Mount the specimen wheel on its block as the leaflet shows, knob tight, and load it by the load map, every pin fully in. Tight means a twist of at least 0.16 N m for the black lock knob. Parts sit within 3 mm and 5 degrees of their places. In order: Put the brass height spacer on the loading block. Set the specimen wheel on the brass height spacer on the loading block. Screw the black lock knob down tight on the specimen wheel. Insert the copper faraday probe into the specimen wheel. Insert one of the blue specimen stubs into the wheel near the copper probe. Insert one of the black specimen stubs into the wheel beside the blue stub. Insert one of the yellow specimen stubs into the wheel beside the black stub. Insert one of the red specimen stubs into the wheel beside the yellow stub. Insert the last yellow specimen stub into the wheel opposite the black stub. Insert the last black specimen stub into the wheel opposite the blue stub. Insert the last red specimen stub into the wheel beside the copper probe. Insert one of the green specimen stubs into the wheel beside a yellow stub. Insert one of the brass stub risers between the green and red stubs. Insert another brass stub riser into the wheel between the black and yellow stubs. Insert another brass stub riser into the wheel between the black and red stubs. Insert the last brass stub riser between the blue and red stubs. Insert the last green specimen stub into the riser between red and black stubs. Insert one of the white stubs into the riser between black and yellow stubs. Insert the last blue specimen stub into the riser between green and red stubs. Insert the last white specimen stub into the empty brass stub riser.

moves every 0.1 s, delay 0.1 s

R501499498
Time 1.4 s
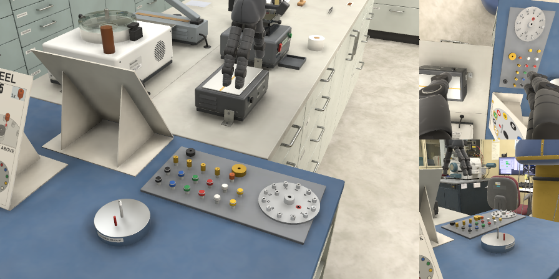C533 R521604493500600500458500409152t500408677i515590678m485590678e607484549

R501499499 B503504503
B510515509
B518528516
B524538523
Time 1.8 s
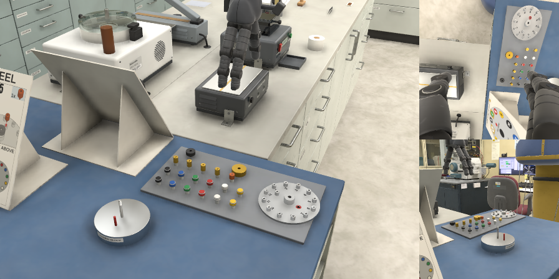C533 R517604488499600499460499408152t500408677i515590678m485590678e603484546

B526543526
B525542525
B521534521
B513520513
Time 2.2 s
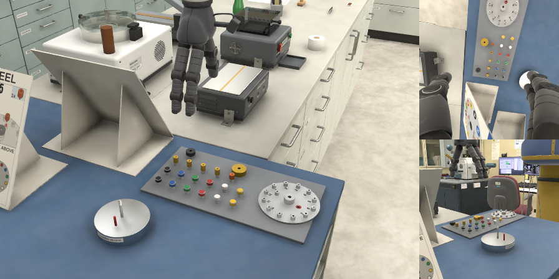C533 R491605462501600500467500406152t500408677i515590678m485590678e575484528

hold
hold
hold
R498500497
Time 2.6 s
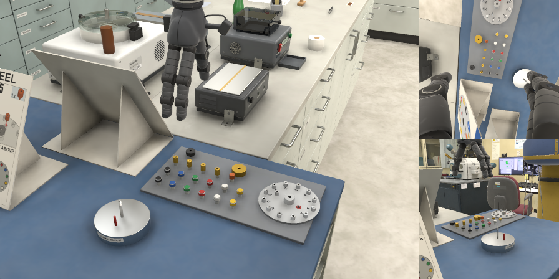C533 R489604459500600500468500405152t500408677i515590678m485590678e569483524

hold
hold
hold
hold
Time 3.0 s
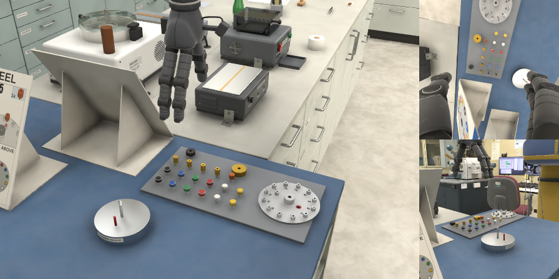C533 R487605457500600500468500405152t500408677i515590678m485590678e567484522

R506502500500498500500t500503500i500497500m500497500
R508508500500494500500t500512500i500489500m500489500
R513516500500489500500i500488500m500488500
R518521501500486500500t500510499i500489499m500489499
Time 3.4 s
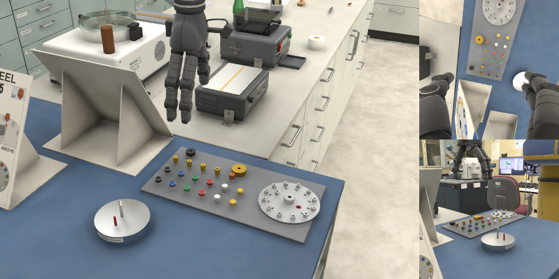C533 R490607458500600500474500404143t500416677i515582679m485582679e568485524

R520523502500484501500t500508499i500490499m500490499
R520522502500482501500t500507500i500489500m500489500
R520522503500482500500t500506500i500488500m500488500e505508507
R520521502500482500500t500506500i500487500m500487500
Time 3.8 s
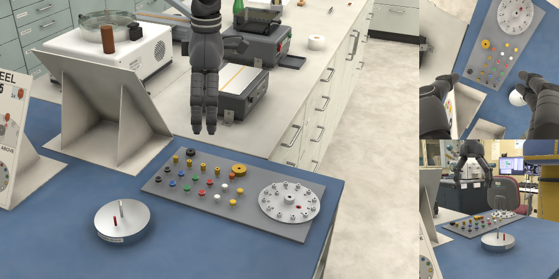C533 R498617460500600500498500400119t500427677i515568678m485568678e571489528

R519521501500482500500t500507500i500488500m500488500
R519521501500483500500t500508500i500488500m500488500
R519522502500483500500t500509500i500488500m500488500
R518523503500482500500t500509500i500488500m500488500
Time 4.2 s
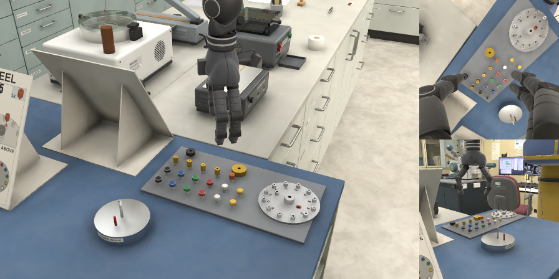C533 R506627461500600500524500403095t500436677i515553678m485553678e573492530

R518525502500482500500t500509500i500488500m500488500e502511504
R518527502500483500500t500510500i500488500m500488500e502512504
R516529501500486500500t500510500i500488500m500488500e502516505
R514528501500491500500t500511500i500490500m500490500e502518505
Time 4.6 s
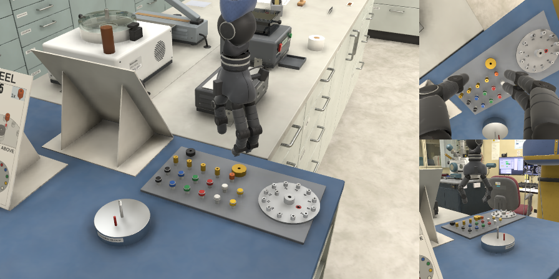C533 R513639463500600500548500412069t500447677i515539678m485539678e574496532

R510522500500495500500t500512500i500495500m500495500e500515502
R505514500t500512500i500497500m500497500
R502505499t500512500i500498500m500498500
R502501499t500503499i500496499m500496499
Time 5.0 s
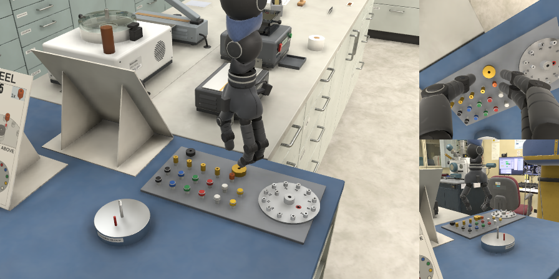C533 R516647463500600500553500415047t500462677i515531678m485531678e574502533

Rt500510497i500490498m500490498
Rt500503500i500499500m500499500
Rt500511498i500495499m500495499
Rt500499501i500505501m500505501
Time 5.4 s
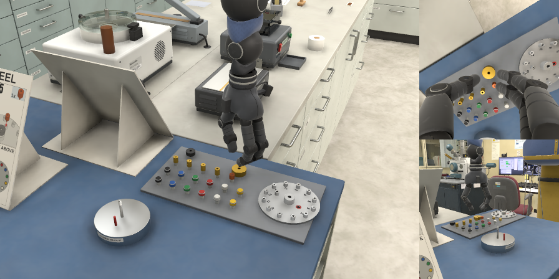C533 R517648463500600500553500415034t500470676i515526677m485526677e574502533

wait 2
Rt500498501
hold
R500498498
R500497497
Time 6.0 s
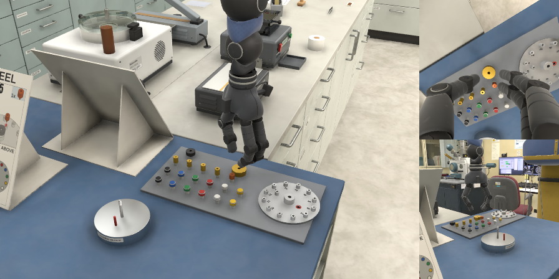C533 R516648463500600500553500415039t500469676i515530678m485530678e574502533

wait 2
R501499498
hold
R501500499
R501502500
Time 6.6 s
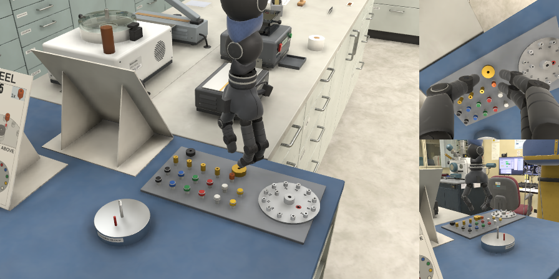C533 R516647463500600500553500415039t500469677i515530678m485530678e573502533

R501507501500499500500
R501513502500498500500
R501518502e503522505
R501518500500499501500e505529506
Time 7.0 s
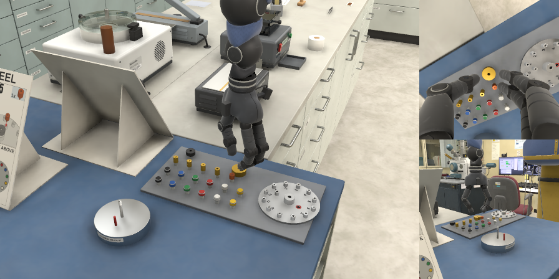C533 R517652464501600500555499416039t500469677i515530678m485530678e574507533

R502516500e503524505
R501510500e500516501
R500504499
hold
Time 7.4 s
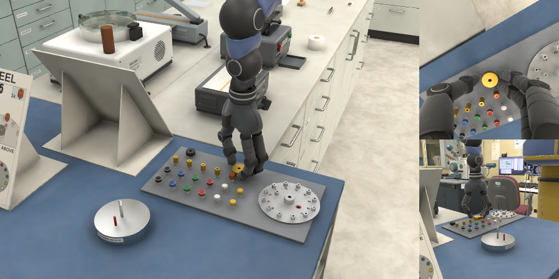C533 R516658464500600500555500417039t500469677i515530678m485530678e574513534

hold
hold
Rt500505500i500496500m500496500
hold
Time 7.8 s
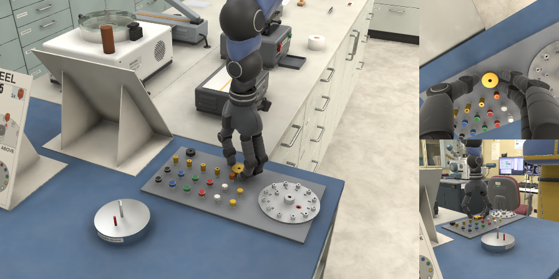C533 R517658464499600500555500417039t500468677i515530678m485530678e574513534

Rt500505500i500496500m500496500
Rt500506499i500496500m500496500
Rt500506499i500496500m500496500
Rt500506499i500496500m500501500
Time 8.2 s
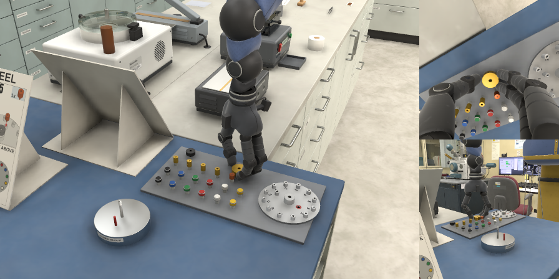C533 R516658464499600500555500417030t500472677i515525678m485525678e574513534

Rt500502500i500501500m500501500
Rt500504499i500498499m500497499
Rt500508497i500494498m500493498
Rt500512496i500491497m500490497
hold
Ri500492498m500492498
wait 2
R501495498
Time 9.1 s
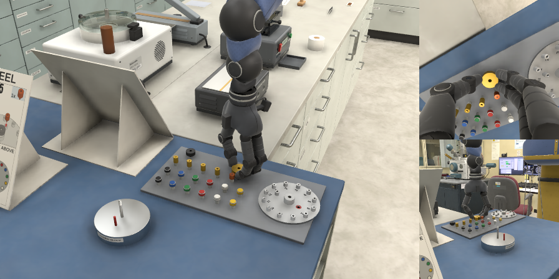C533 R516658464499600500555500417026t500474676i515522677m485523677e574513534

R501490498
R500480499
R496473496500499500500
R481472485500495500500e487483487
